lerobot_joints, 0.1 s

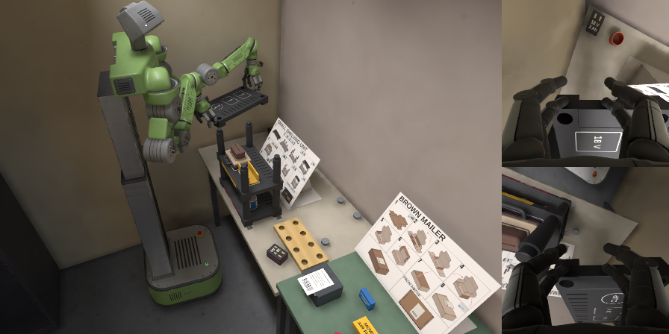R joints -64 -40 96 72 53 -152 3, 285 116 1097, 25 12 -96, -47 88 -1, 54, tips 19 -35 146, 18 35 146, -18 35 147, -18 -36 147. L joints 21 38 51 23 121 147 -142, 615 401 1107, 0 0 -100, 47 -88 0, 55, tips 18 36 147, 18 -35 147, -18 -35 147, -18 36 147. Torso joints 789. Base. Camera 86 -1454 2022, 20 76 -62, 96 -28 -3
{"right_j1.pos": -63.6, "right_j2.pos": -40.1, "right_j3.pos": 95.5, "right_j4.pos": 72.5, "right_j5.pos": 52.9, "right_j6.pos": -152.2, "right_j7.pos": 3.3, "right_grip.pos": 43, "right_thumb_x.pos": 18.5, "right_thumb_y.pos": -35.2, "right_thumb_z.pos": 146.5, "right_index_x.pos": 18.4, "right_index_y.pos": 35.1, "right_index_z.pos": 146.1, "right_middle_x.pos": -18.4, "right_middle_y.pos": 35.3, "right_middle_z.pos": 147.0, "right_ring_x.pos": -18.4, "right_ring_y.pos": -36.3, "right_ring_z.pos": 146.7, "left_j1.pos": 20.7, "left_j2.pos": 37.9, "left_j3.pos": 51.4, "left_j4.pos": 23.2, "left_j5.pos": 120.6, "left_j6.pos": 146.8, "left_j7.pos": -142.2, "left_grip.pos": 44, "left_thumb_x.pos": 18.3, "left_thumb_y.pos": 35.7, "left_thumb_z.pos": 146.8, "left_index_x.pos": 18.4, "left_index_y.pos": -35.2, "left_index_z.pos": 146.7, "left_middle_x.pos": -18.4, "left_middle_y.pos": -35.4, "left_middle_z.pos": 146.7, "left_ring_x.pos": -18.4, "left_ring_y.pos": 35.6, "left_ring_z.pos": 146.9, "t1.pos": 788.9, "forward.pos": 0.0, "left.pos": 0.0, "turn_left.pos": 0.0}

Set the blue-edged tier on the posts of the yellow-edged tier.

{"right_j1.pos": -63.6, "right_j2.pos": -38.8, "right_j3.pos": 94.7, "right_j4.pos": 72.9, "right_j5.pos": 51.5, "right_j6.pos": -151.5, "right_j7.pos": 3.1, "right_grip.pos": 43, "right_thumb_x.pos": 18.5, "right_thumb_y.pos": -34.6, "right_thumb_z.pos": 146.5, "right_index_x.pos": 18.4, "right_index_y.pos": 34.9, "right_index_z.pos": 146.2, "right_middle_x.pos": -18.4, "right_middle_y.pos": 41.6, "right_middle_z.pos": 148.4, "right_ring_x.pos": -18.4, "right_ring_y.pos": -26.4, "right_ring_z.pos": 145.5, "left_j1.pos": 20.3, "left_j2.pos": 35.9, "left_j3.pos": 54.0, "left_j4.pos": 22.5, "left_j5.pos": 119.8, "left_j6.pos": 148.4, "left_j7.pos": -143.8, "left_grip.pos": 44, "left_thumb_x.pos": 18.3, "left_thumb_y.pos": 35.6, "left_thumb_z.pos": 146.8, "left_index_x.pos": 18.4, "left_index_y.pos": -35.6, "left_index_z.pos": 146.7, "left_middle_x.pos": -18.4, "left_middle_y.pos": -28.6, "left_middle_z.pos": 145.6, "left_ring_x.pos": -18.4, "left_ring_y.pos": 43.2, "left_ring_z.pos": 146.7, "t1.pos": 789.1, "forward.pos": -2.9, "left.pos": -1.0, "turn_left.pos": 0.1}
